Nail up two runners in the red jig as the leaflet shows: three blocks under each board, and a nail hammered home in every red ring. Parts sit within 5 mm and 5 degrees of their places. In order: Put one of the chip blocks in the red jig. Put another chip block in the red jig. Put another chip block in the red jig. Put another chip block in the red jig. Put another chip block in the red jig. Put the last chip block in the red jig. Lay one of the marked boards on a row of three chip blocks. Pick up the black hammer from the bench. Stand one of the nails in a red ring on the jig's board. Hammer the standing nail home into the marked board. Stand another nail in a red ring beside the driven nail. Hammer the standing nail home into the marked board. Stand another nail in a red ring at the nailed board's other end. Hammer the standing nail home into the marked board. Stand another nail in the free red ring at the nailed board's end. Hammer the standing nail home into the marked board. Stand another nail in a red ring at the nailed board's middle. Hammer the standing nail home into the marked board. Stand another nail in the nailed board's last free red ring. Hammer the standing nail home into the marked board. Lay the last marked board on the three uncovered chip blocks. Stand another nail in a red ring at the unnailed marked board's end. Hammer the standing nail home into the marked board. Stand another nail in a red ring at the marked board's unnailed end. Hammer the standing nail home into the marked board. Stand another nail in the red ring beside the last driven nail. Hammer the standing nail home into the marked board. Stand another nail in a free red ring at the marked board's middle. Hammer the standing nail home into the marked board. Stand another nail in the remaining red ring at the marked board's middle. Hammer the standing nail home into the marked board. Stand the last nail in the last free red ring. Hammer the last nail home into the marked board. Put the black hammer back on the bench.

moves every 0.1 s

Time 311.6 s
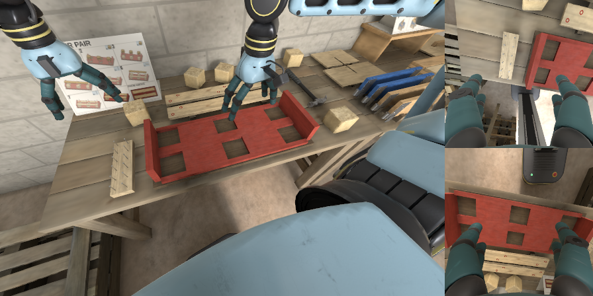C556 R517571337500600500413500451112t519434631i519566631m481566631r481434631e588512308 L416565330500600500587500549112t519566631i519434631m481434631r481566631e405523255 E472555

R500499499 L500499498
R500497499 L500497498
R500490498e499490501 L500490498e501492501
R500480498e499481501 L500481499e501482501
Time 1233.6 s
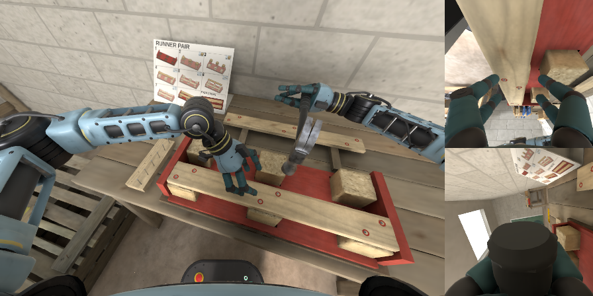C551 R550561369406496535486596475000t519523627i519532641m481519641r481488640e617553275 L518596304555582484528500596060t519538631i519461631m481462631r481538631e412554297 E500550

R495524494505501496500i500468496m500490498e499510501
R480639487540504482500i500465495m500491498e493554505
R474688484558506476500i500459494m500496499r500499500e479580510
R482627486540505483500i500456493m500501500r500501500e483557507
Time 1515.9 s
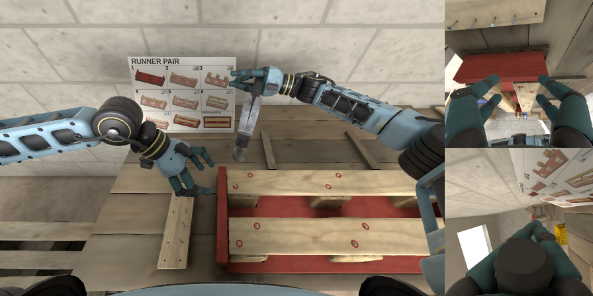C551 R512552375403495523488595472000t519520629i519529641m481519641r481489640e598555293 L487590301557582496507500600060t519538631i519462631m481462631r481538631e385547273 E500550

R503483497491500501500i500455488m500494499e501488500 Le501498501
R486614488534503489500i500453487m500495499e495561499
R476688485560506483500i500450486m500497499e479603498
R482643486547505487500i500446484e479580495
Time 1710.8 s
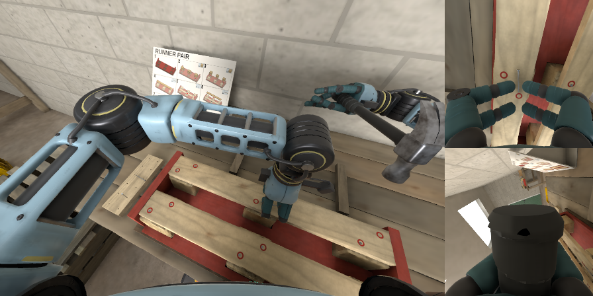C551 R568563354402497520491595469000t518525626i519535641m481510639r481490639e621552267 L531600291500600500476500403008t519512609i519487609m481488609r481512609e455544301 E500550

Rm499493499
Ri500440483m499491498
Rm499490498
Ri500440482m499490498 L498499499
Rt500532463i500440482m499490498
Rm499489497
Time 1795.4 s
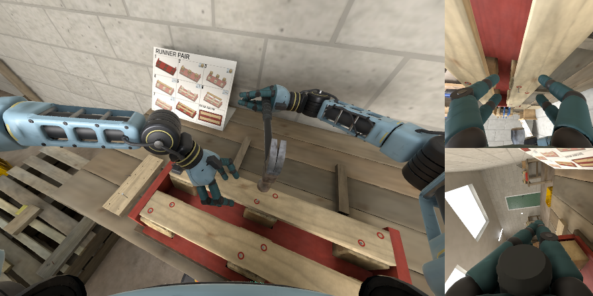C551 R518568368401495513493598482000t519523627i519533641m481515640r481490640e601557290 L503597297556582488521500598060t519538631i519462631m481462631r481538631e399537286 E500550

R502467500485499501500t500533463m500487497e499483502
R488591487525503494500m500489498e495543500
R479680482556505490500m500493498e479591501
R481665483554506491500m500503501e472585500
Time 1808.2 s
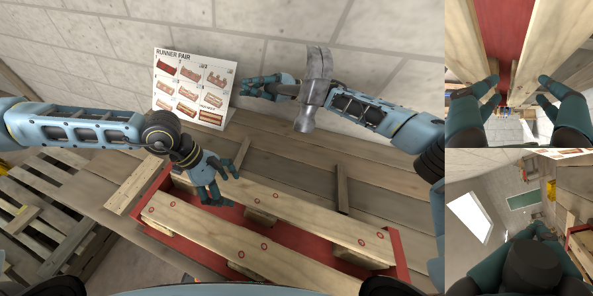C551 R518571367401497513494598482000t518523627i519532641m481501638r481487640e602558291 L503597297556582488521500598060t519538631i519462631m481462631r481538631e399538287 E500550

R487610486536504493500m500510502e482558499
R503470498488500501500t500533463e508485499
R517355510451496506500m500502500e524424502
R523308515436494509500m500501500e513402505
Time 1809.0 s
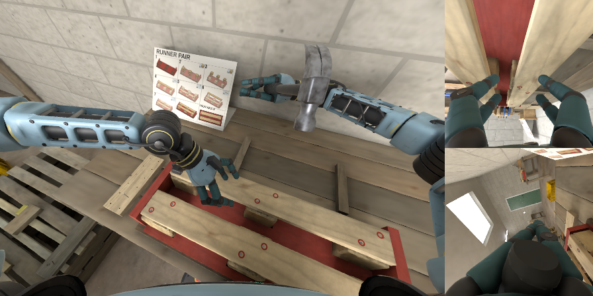C551 R518572367401497513494598482000t518523627i519532641m481510640r481489640e602559291 L503597297556582488521500598060t519538631i519462631m481462631r481538631e399538287 E500550

R487608485537504493500m500501500e483558498
R501470498489501501500m500501500e508483500
R515355510452497506500m500501500e525424501
R522308515437496510500e515403503
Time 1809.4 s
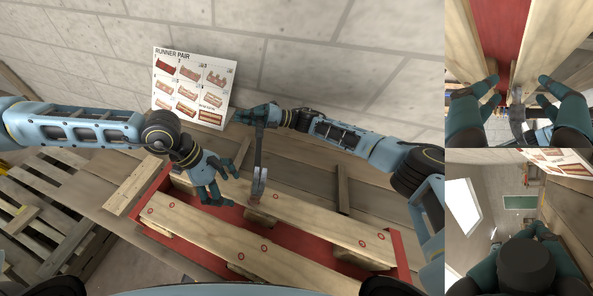C551 R516581365401497514496600493000t518522628i519531641m481523641r481489640e601563289 L503597297556582488521500598060t519538631i519462631m481462631r481538631e399537286 E500550

R513389506461497506500t501534462i500451487m500493499e506445501
R497525493506500498500i500449486m500491499e498512501
R483647484546504491500i500446485m500492499e488575501
R478693480564505489500i500443483m500493499e469601500
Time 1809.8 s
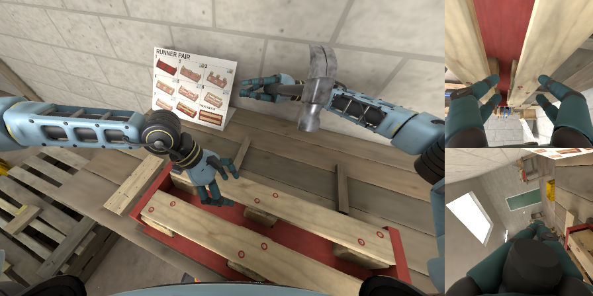C551 R518572367401497513495598482000t519524627i519533641m481513640r481489640e602559291 L503597297556582488521500598060t519538631i519462631m481462631r481538631e399538287 E500550

R487608486537504493500i500442482m500497499e482557499
R501470498490500501500e508484498
R516354510452497506500i500441482e526424500
R522308515437495510500t500532463m500499500e515403503
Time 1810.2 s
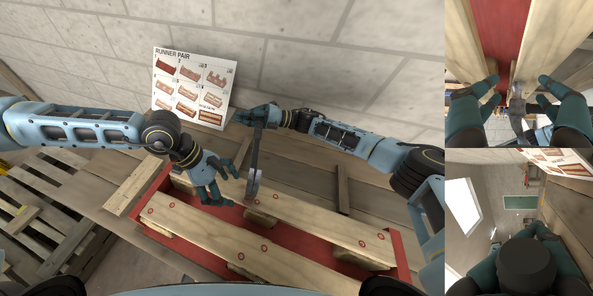C551 R517582365401497514496600494000t519522627i519531641m481520641r481489640e602563289 L503597297556582488521500598060t519538631i519462631m481462631r481538631e399537286 E500550

R512389506460497506500i500451488m500493499e505443503
R496526493505500498500i500449486m500493499e498510501
R482646484545504491500i500446485m500495499e488575501
R478693480564505489500t500532463i500443484m500496500e469602500
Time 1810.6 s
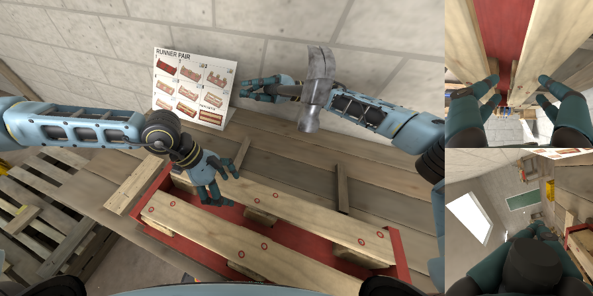C551 R518572366401497513495598481000t519524627i519533641m481513640r481489640e602558291 L503597297556582488521500598060t519538631i519462631m481462631r481538631e399537287 E500550

R487607486537504494500i500442482e482558498
R502470498490501501500m500498500e508485499
R516354510453497506500i500441482m500499500e525424502
R523308515437495510500m500501500e515401503
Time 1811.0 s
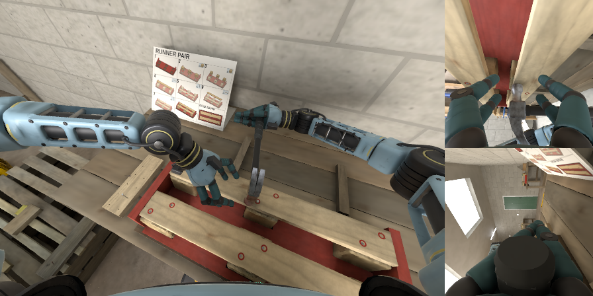C551 R517582365401497514496600493000t519522627i519531641m481521641r481489640e602563289 L503597297556582488521500598060t519538631i519462631m481462631r481538631e399537286 E500550

R512388506461496506500i500462493m500493499e505443502
R496524494505500498500i500468496m500492499e497511502
R482646484546504491500i500465495m500492499e488574501
R478693480564506489500i500459494e470602500
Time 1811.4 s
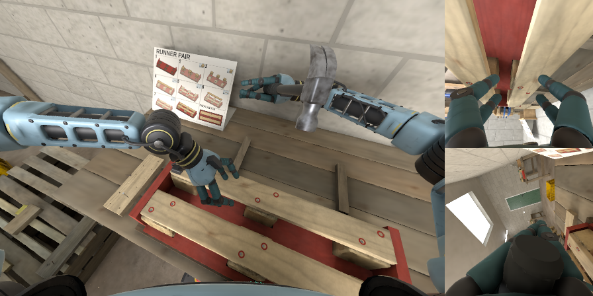C551 R518572366401497512495598481000t519525625i519537641m481513640r481489640e602558291 L503597297556582488521500598060t519538631i519462631m481462631r481538631e399538287 E500550

R487609485537504494500i500455493e482559498
R502470498490500501500i500452492e508485498
R516355510453497506500i500449490m500499500e525425501
R523308515437495509500t499530464i500447489e516403503 Le501499500
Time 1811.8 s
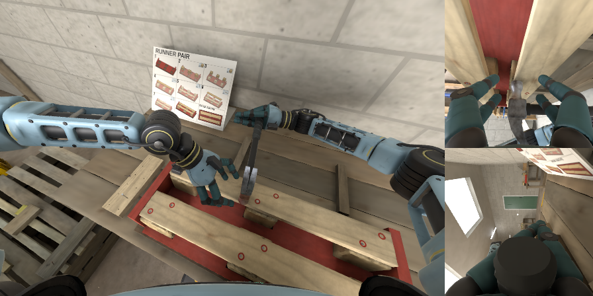C551 R517582365401497514496600494000t519524626i519535641m481523641r481489640e602564289 L503597297556582488521500598060t519538631i519462631m481462631r481538631e399537286 E500550

R512389506460497506500i500462495m500492499e505444502 Le501503501
R496526494505500498500i500459493m500491499e497511502
R482645485546504492500i500456492m500491499e487573501
R478692480564505489500t500531464i500452491e469601501
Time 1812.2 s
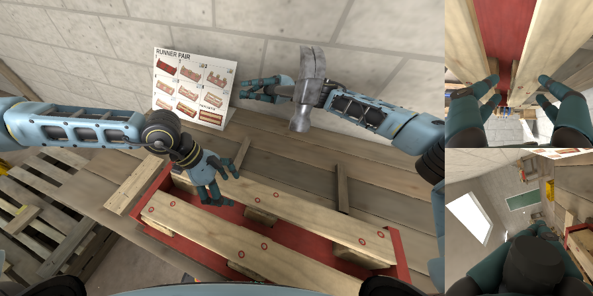C551 R517573366401497513495598481000t518525626i519536641m481513640r481489640e602559290 L503597297556582488521500598060t519538631i519462631m481462631r481538631e399538287 E500550

R488608485537504494500i500449489e482558499
R501472497490501501500t500531465i500447488m500498500e508486499
R511416505470499501500i500443486m500498499e520451502
R511448506477499499500i500442484m500497499e509468503
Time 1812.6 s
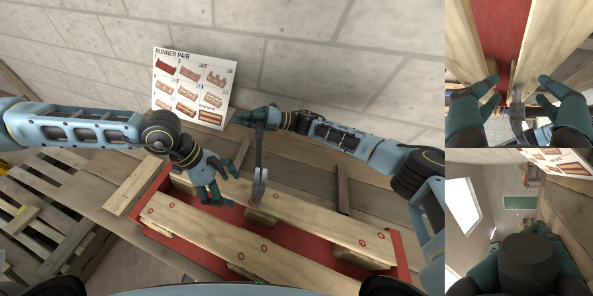C551 R516586364401498514497600497000t518524626i519534641m481519641r481489640e602565289 L503597297556582488521500598060t519538631i519462631m481462631r481538631e399538286 E500550

R506497504488499497500i500442483m500492499e497493504
R502512503e494502505
Rt500532464i500442483m500495499e497500503
Ri500442482m500490498
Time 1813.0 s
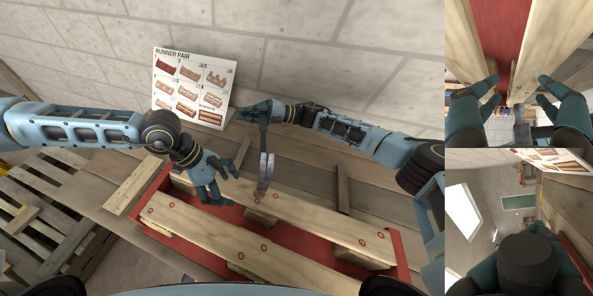C551 R518586365401500514499600490000t518523627i519533641m481519641r481490640e601564289 L503597297556582488521500598060t519538631i519462631m481462631r481538631e399538286 E500550

Ri500441482m500489498
Rt500532463m500488498
R499486498495501501500t500532464m500488498e502495500
R498467496494500504500m500488498e505489499
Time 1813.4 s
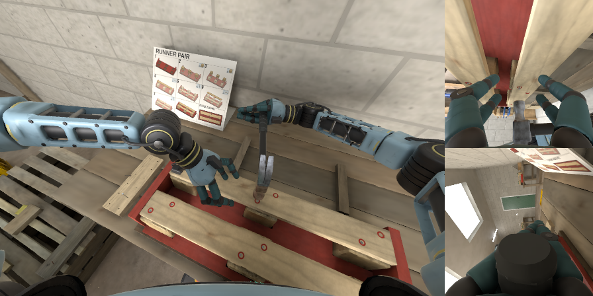C551 R517585365401500514499600491000t518523627i519533641m481515640r481490640e601564289 L503597297556582488521500598060t519538631i519462631m481462631r481538631e399538286 E500550

R504416501478499508500t500533463m500490498e508465500
R512362508456497510500m500489498e504435501
R508412505469498505500e502457503
R495530493506501497500t500533463e498513501
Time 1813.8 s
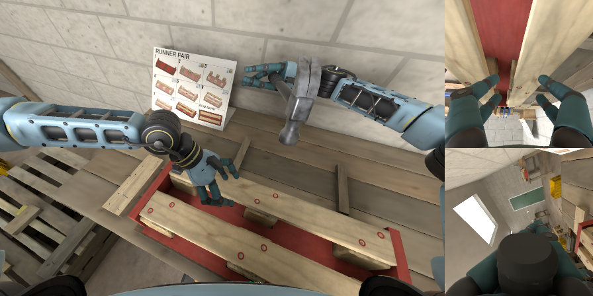C551 R520551367401494513490592463000t518523627i519532641m481511640r481490640e604549289 L503597297556582488521500598060t519538631i519462631m481462631r481538631e399538286 E500550

R481647484544504491500m500489497e486573502
R477694481562505489500t501532464m500501500e467600502
R487610487536504493500m500506501e481558499
R502471498488500500500e508484499
